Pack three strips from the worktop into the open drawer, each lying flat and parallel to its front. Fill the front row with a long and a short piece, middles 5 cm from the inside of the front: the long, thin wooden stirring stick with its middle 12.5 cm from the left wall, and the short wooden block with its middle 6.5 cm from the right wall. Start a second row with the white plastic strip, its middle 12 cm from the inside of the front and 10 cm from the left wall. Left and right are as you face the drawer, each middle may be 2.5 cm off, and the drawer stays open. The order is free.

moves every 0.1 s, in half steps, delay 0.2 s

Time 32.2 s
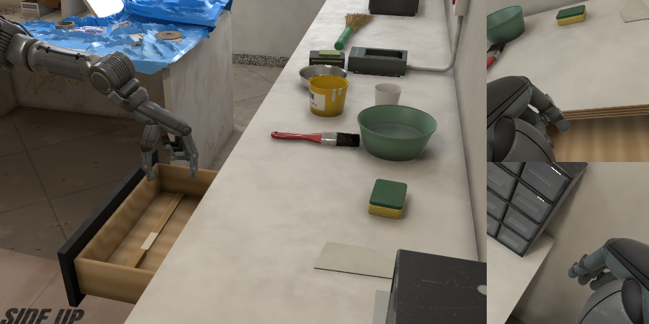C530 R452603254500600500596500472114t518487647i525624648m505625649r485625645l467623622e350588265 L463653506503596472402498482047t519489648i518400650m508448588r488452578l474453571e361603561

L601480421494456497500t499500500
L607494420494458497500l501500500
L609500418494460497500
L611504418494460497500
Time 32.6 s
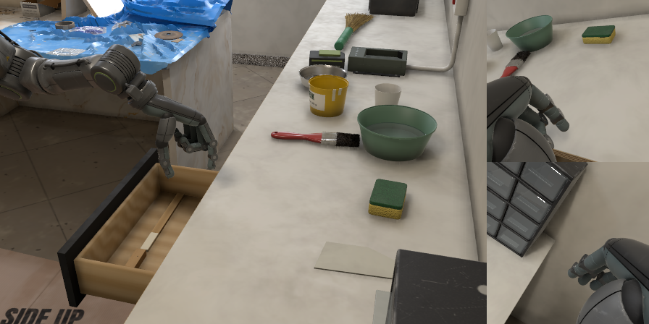C530 R452603254500600500596500472114t518487647i525624648m505625649r485625645l467623622e351588265 L478646494514595472410500457048t518490648i518400650m508448588r488452578l474454571e376619540

L611504416494460497500
L611506416494460497500
L611506416496460496500
L611506416495460494500
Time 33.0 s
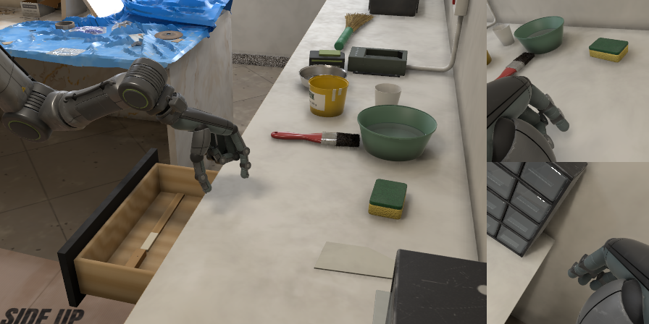C530 R452603254500600500596500472114t518487647i525624648m505625649r485625645l467623622e350588264 L497646481522593472422500438048t518489648i518400650m508448588r488452579l475453571e393628515

L611506416495460494500
L611506416495460494500
L611504414495460494500
L611504414497460492500
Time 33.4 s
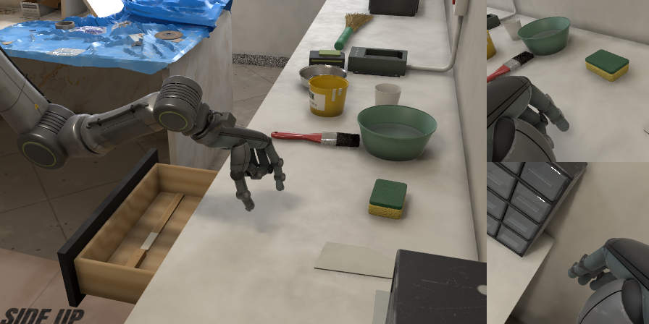C530 R452603254500600500596500472114t518487647i525624648m505625649r485625645l467623622e350588264 L516647467531592475438499422048t518489648i518400650m508448588r488452579l475453571e408627491

L609504414497460492500
L601506421497464492500
L592508428497468494500
L581512437498470496500
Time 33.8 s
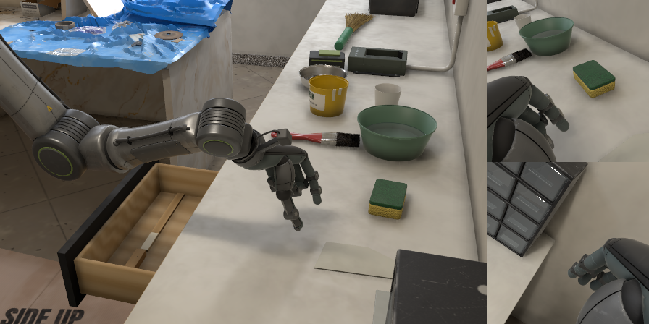C530 R452603254500600500596500472114t518487647i525624648m505625649r485625645l467623622e350588264 L534647454539590480457499410048t518489648i518400650m508448588r488452579l475453571e424618472

L564526448500476496500
L551542461500480496500
L530552475
L515552487500492498500
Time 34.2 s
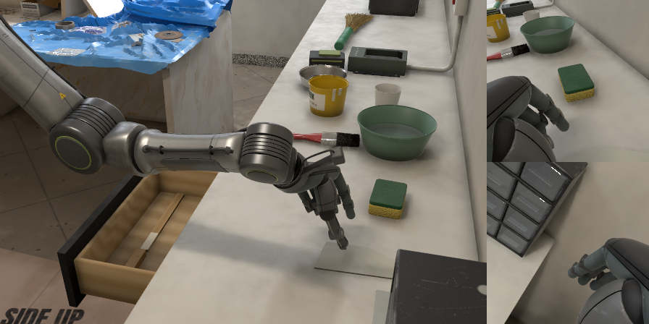C530 R452603254500600500596500472114t518487647i525624648m505625649r485625645l467623622e350588264 L548650444544589486472499404048t518489648i518400650m508448588r488452579l475453571e436605460

L502542496
hold
hold
hold
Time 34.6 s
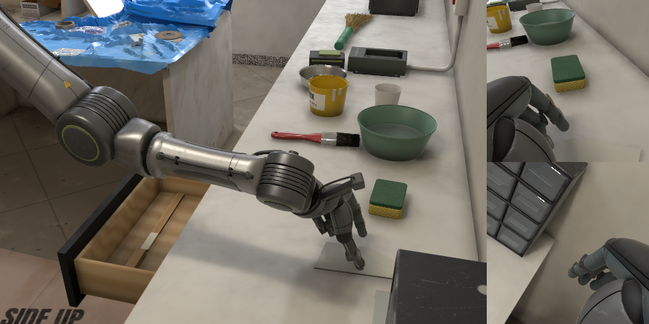C530 R452603254500600500596500472114t518487647i525624648m505625649r485625645l467623622e350588264 L552657442546588489476500403048t518489648i518400650m508448588r488452579l475453571e440601456

hold
hold
L494506505
L492516505498502500500
L492522505
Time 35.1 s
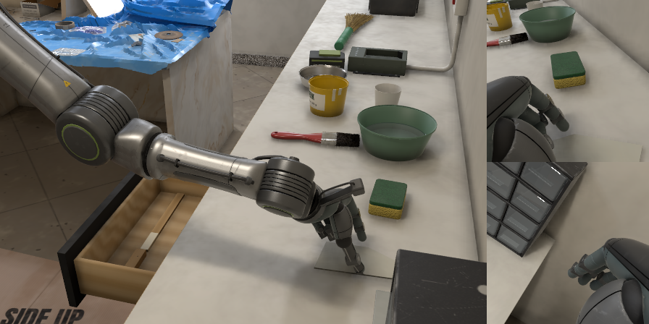C530 R452603254500600500596500472114t518487647i525624648m505625649r485625645l467623622e350588264 L552658441546588489476500403048t518489648i518400650m508448588r488452579l475453571e440600455

L492520505
L494514505500502500500
hold
Li499499499
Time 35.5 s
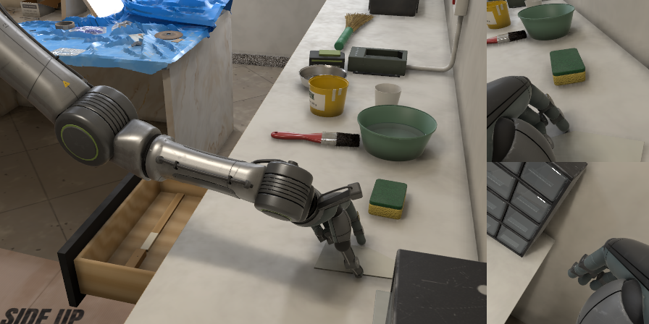C530 R451603254500600500596500472114t518487647i525624648m505625649r485625645l467623622e350588264 L551660442546588488475500403048t518489648i519400650m508448588r488452579l475453571e439601455

L496512504
hold
L494510505i499500500
hold
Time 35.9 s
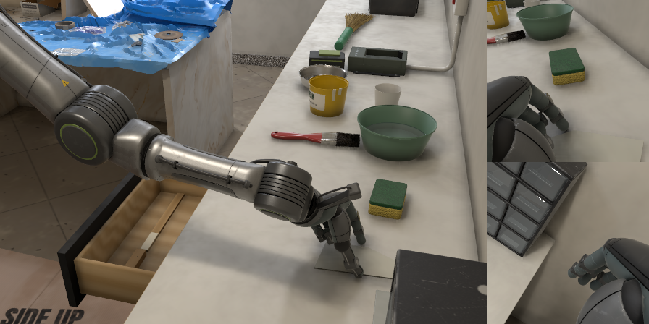C530 R451603254500600500596500472114t518487647i525624648m505625649r485625645l467623622e350588265 L552660441546588487475499403048t518489648i518399649m508448588r488452579l475453571e440601456

hold
Lt499501501
hold
L494510505t498501501
Lt498501500i499500501
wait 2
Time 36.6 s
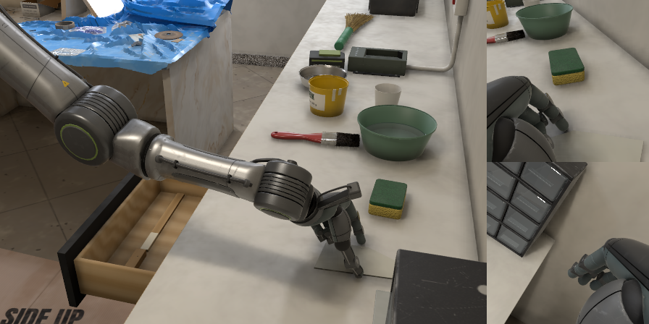C530 R451603254500600500596500472114t518487647i525624648m505625649r485625645l467623622e350588265 L552660441546588487474499403048t518489649i518399649m508448588r488452579l475453571e439601456

L494510505t500500498i500502496
Lt500497495
L494508505t500496496i500503497
Lt500488499i501509502m500500498r500500498l500500499
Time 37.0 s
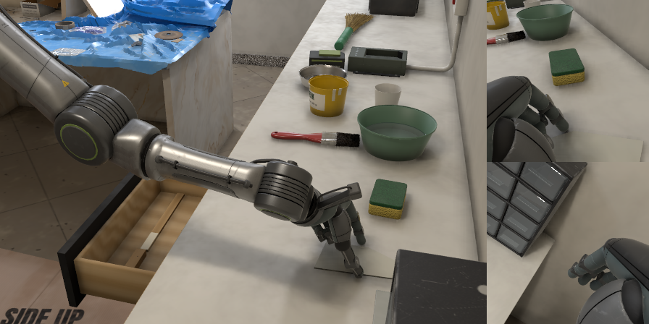C530 R451603254500600500596500472114t518487647i525624648m505625649r485625645l467623622e350588265 L552660441546588487475499403047t519489647i518401648m508448588r488452579l475453571e440601456

Lt500482499i501516501m500500496r500500496l500500497
L494504503t501483498i502518500l501500497
L494508503m500500496r500500496l501499497
Li501515498m500500496r500500497l501499497
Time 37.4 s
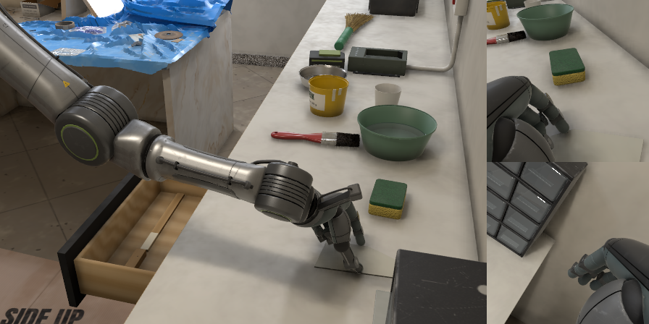C530 R451603254500600500596500472114t518487647i525624648m505625649r485625645l467623622e350588264 L552661442546588488475500403036t519480645i519406648m508448585r488452575l475453568e440601455

Lm500500496r500500497
Lm500500496r500499497l500499497
Lt500486498m500500496r500499497
hold
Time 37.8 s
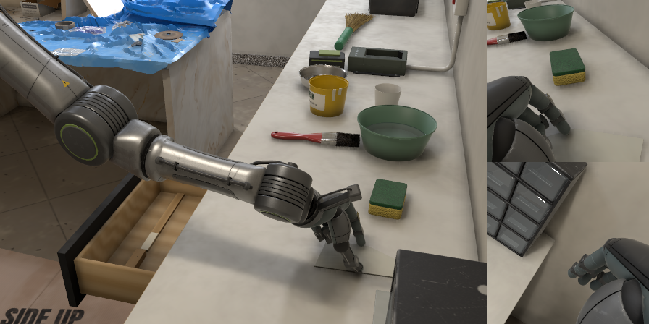C530 R451603254500600500596500472114t518487647i525624648m505625649r485625645l467623622e350588264 L552661442546588489475501403036t519480645i519406648m508448581r488452572l475452565e440601455

Li500516498m500500497r500499497l500499497
hold
Li501516498m500499498r499499497
hold
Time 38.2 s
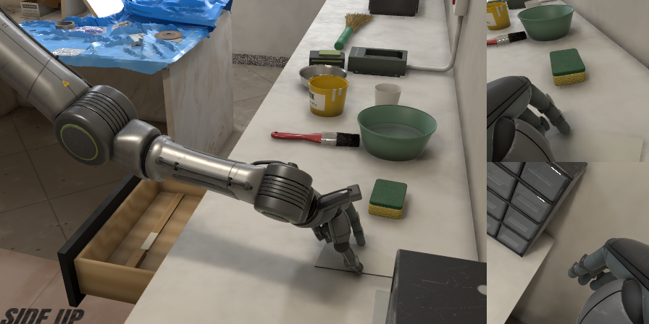C530 R451603254500600500596500472114t518487647i525624648m505625649r485625645l467623622e350588264 L552661442546588489475501403036t519480645i519406648m508448577r489451569l474451562e440600455

L496498504500500500500
L496492504498500500500r500498499
L496484502
L492468505498502500500
L489452509500504500500t501484497m500500499
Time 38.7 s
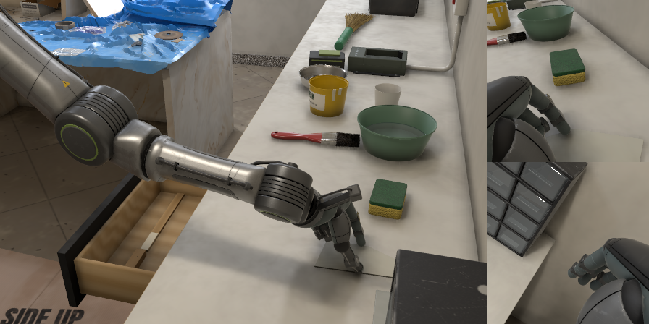C530 R452604254500600500596500472114t518487647i525624648m505625649r485625645l467623622e350588264 L552660442546588489475500403036t519481645i519407648m508447575r488450567l474451561e439601456

L478452522500510500500
L465462537500516500500
L456474548500522500500
L445482559498526500500
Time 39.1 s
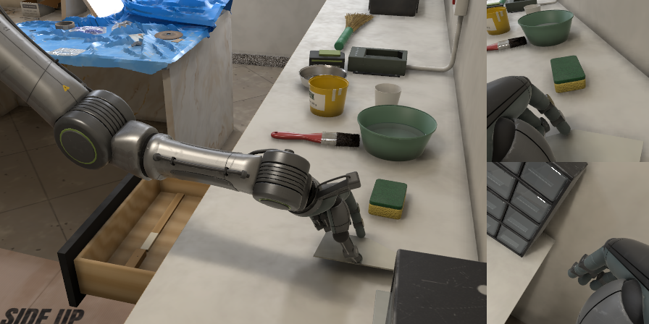C530 R452603254500600500596500472114t518487647i525624648m505625649r485625645l467623622e350588264 L550654443546588487472500404036t519481645i519407648m508447574r488449567l474451561e435606460

L434488570498534500500
L421494583500540500500
L412498594500544498500
L404498601500548498500
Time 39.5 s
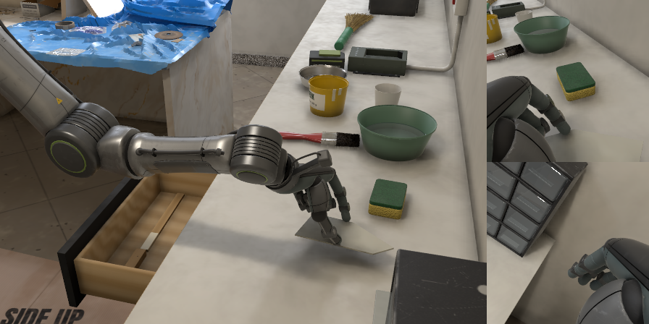C530 R452603254500600500596500472114t518487647i525624648m505625649r485625645l467623622e350588264 L541651452543588480458500409036t519481645i519407648m508447574r488449567l474451561e424618474

L403500603498550498500
L401500603498550500500
L401500603498552500500
L401498603498552500500
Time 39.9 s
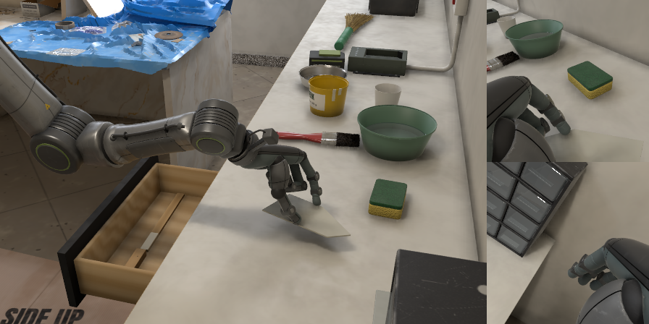C530 R452603254500600500596500472114t518487647i525624648m505625649r485625645l467623622e350588264 L526651467537588470436500423036t519481645i519407648m508447574r488449567l474451561e407626499

L401498603498552500500
L401498603498552500500
L403500603498550500500
L403500603498550500500
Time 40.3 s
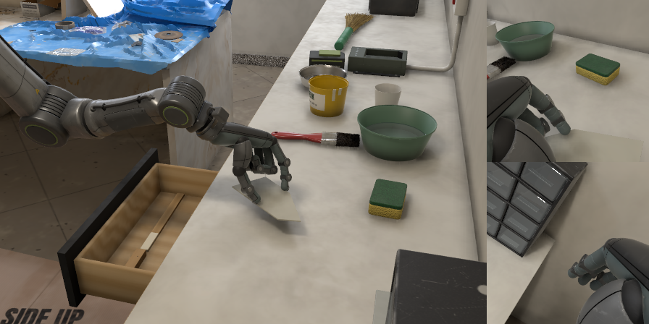C530 R452603254500600500596500472114t518487647i525624648m505625649r485625645l467623622e350588264 L510650482527588461417500444036t519481645i519407648m508447574r488449567l474451561e392622528

L403500603498550500500
L405498605498550500500
L405498603498550500500
L409500602498548500500
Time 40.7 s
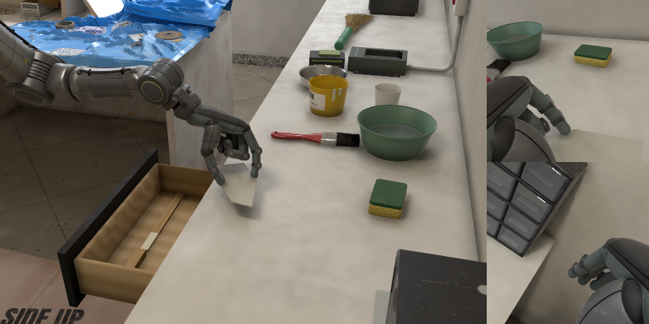C530 R452603254500600500596500472114t518487647i525624648m505625649r485625645l467623622e350588264 L493650498514588455405500470036t519481645i519407648m508447574r488449567l474451561e379608554

L412502598500546500500
L416506596500544500500
L423528587506542499500
L433556580514540499500
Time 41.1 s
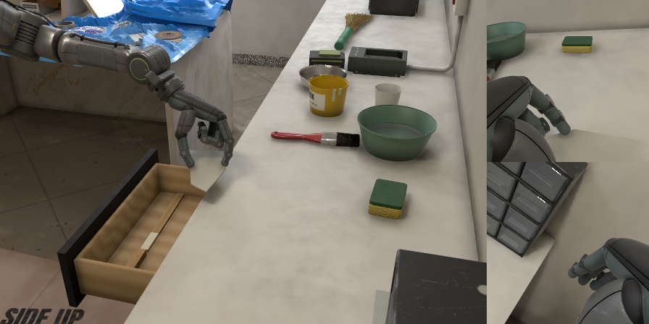C530 R452603254500600500596500472114t518487647i525624648m505625649r485625645l467623622e350588264 L478650513502588453400500497036t519481645i519407648m508447574r488449567l474451561e369590570

L451590561522532498500
L473616538528524496500
L490634519532516495500
L503642506532510493500
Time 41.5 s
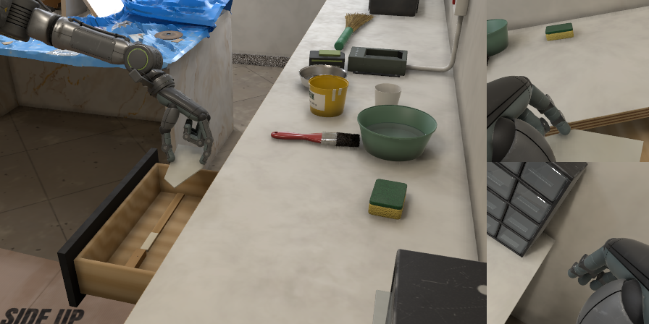C530 R452603254500600500596500472114t518487647i525624648m505625649r485625645l467623622e350588264 L468660525493592461402500517036t519481645i519407648m508447574r488449567l474451561e365590570

L506636501526506494500
L508624501518504496500
L510602501512502497500
L508580501
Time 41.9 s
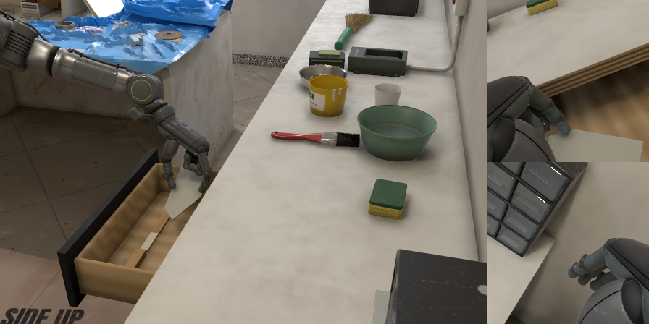C530 R452603254500600500596500472114t518487647i525624648m505625649r485625645l467623622e350588264 L468682527494597476403500523036t519481645i519407648m508447574r488449567l474451561e366606558

L506558501
L504542502
L502526504
hold
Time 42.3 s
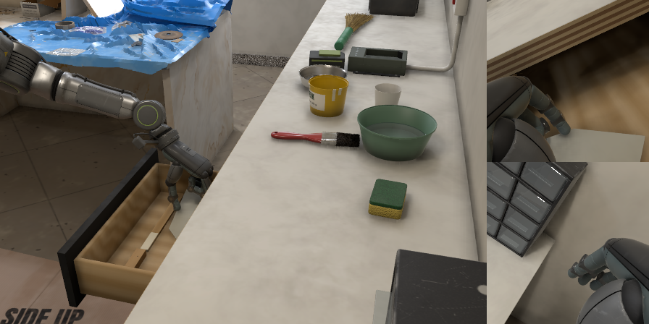C530 R452603254500600500596500472114t518487647i525624648m505625649r485625645l467623622e350588264 L469696527495598479403500524036t519481645i519407648m508447574r488449567l474451561e369612551

hold
hold
Li500514498
Lt499492499i500506499
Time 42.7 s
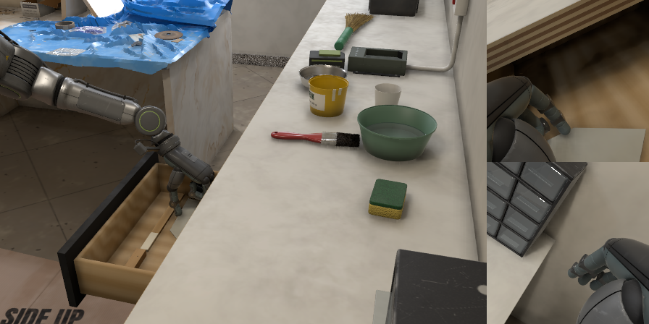C530 R451603254500600500596500472114t518487647i525624648m505625649r485625645l467623622e350588264 L470697527495598479403500524036t519481645i519407648m508447574r488449567l474451561e369613550

L500498502t500500501i500500501
L500496502t501501500i501499501
L498490502
L498484502t500503501i500497501m500500501r500501501l500500501
L496474504t499507502i499494501m500501507r500502505l500500503
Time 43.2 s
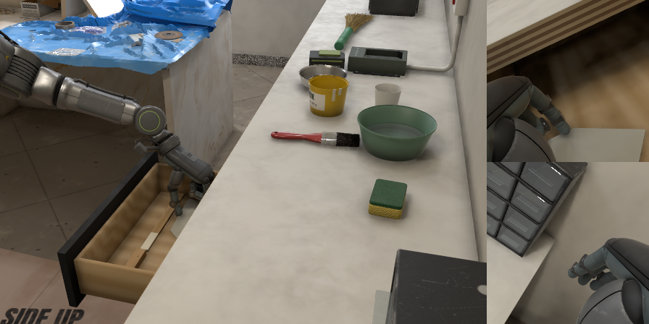C530 R452603254500600500596500472114t518487647i525624648m505625649r485625645l467623622e350588264 L470696527495598480403500524037t519481646i519406649m508447574r488449567l474451561e369613551

L496460504t499508502i499493500m500500508r500501504l500501503
L494438503t499507501m500500507r500502508l501502507
L490416501i500497499m500500507l500501504
L484394495502500500500m500501506r500500504l500500504
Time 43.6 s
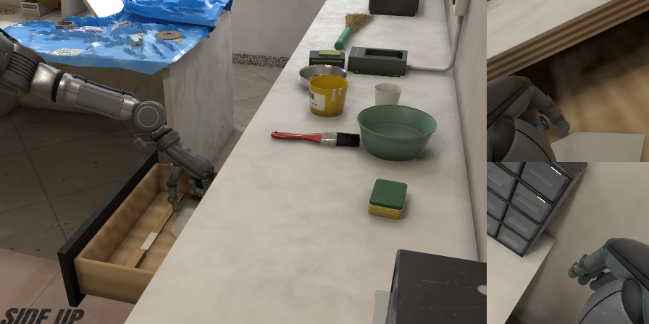C530 R452603254500600500596500472114t518487647i525624648m505625649r485625645l467623622e350588264 L470691527495598480403500524047t518488648i518400650m508447581r488450571l474451564e367610554

L479378490506500499500t500502500r500500502l500500502
L477368486508500497500r500500503
L475364484508500497500r500500502
L474364482508500497500r500501502l501501501
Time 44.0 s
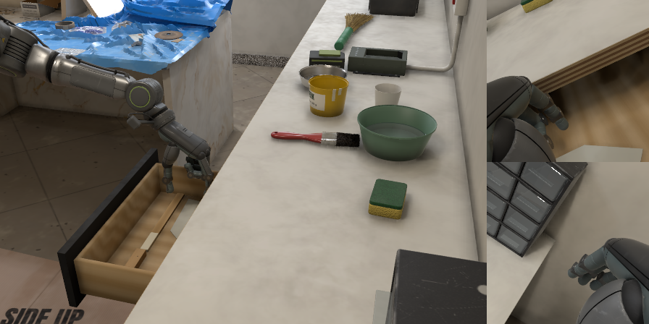C530 R452603254500600500596500472114t518487647i525624648m505625649r485625645l467623622e350588264 L467674526496598482403500524051t518491648i518398649m508448588r488451576l474452569e364598565

L476368482508502499500m500500501
L479382486508502499500l501501501
L481402490l500500501
L485436493
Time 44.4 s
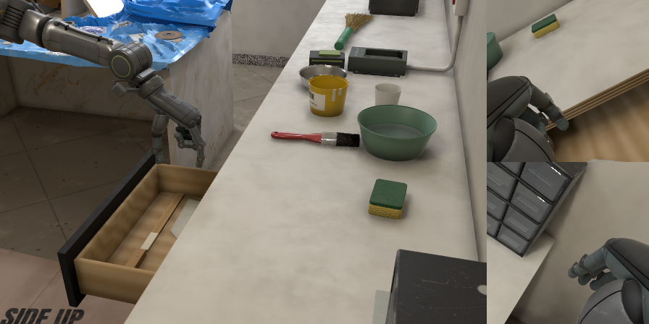C530 R452603254500600500596500472114t518487647i525624648m505625649r485625645l467623622e350588264 L464652523497599487403500524051t518492648i518398649m508448588r488452579l475453570e364580576

Li499499500
L496488500500500500500
L498498504
hold
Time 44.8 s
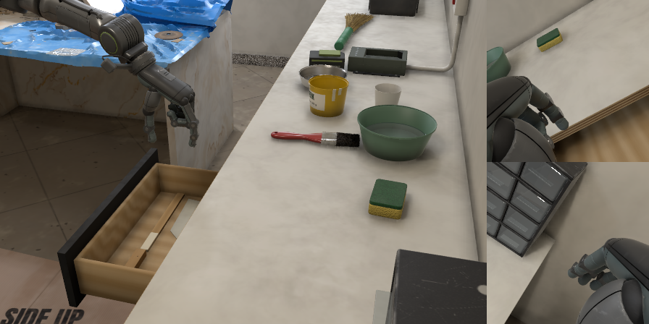C530 R452603254500600500596500472114t518487647i525624648m505625649r485625645l467623622e350588264 L462642521497599489403500524051t518492648i518397649m508448589r488453579l474453571e366570580

hold
hold
hold
hold
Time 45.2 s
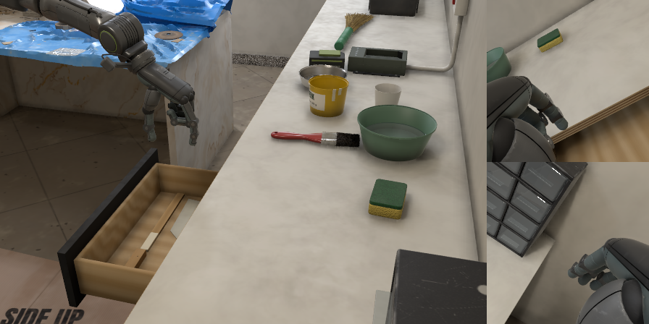C530 R452603254500600500596500472114t518487647i525624648m505625649r485625645l467623622e350588264 L462642521497599489403500524052t518492648i517397649m508448589r488453579l474453571e366570580

hold
hold
hold
hold
